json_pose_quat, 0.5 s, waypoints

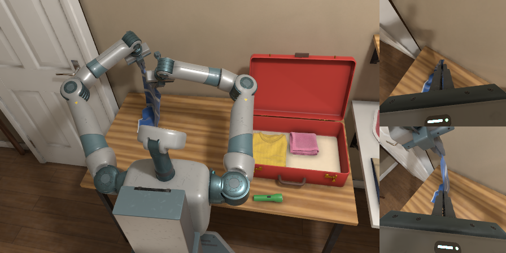R 611 182 1073, 47 45 -76, 41 -87 -26, 3. L 768 286 1074, 47 13 -87, 54 -82 17, 5. Base. Camera -574 -287 2050, 67 18 -72, 15 -98 -11
{"right": {"position": [0.611, 0.182, 1.073], "rotation": [0.190, -0.924, -0.163, -0.287], "gripper": 0.003}, "left": {"position": [0.768, 0.286, 1.074], "rotation": [0.011, 0.921, 0.298, 0.250], "gripper": 0.005}, "base": [0.000, 0.000, 0.000]}

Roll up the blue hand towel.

{"right": {"position": [0.609, 0.168, 1.085], "rotation": [0.165, -0.915, -0.206, -0.304], "gripper": 0.005}, "left": {"position": [0.760, 0.287, 1.085], "rotation": [0.027, 0.906, 0.335, 0.257], "gripper": 0.006}}
